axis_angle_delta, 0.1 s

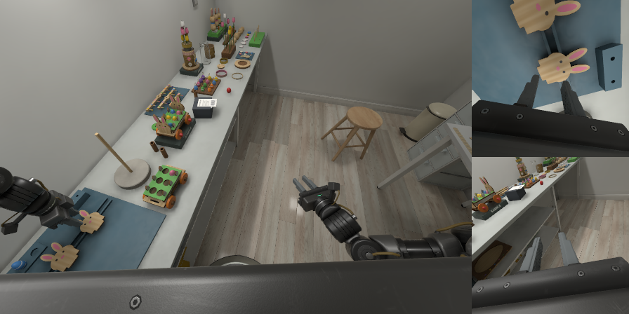R 442 -261 149, 91 25 -34, 27 -96 0, 30. L 335 563 113, 0 0 -100, 78 62 0, 40. Base. Camera 123 -2 750, 59 -2 -81, -3 -100 0

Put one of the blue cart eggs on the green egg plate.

right position: 0.0 0.0 0.0
left position: -3.8 5.6 -0.5; rotation: 0.00 0.06 1.00 9.0
base: 0.0 0.0 0.0
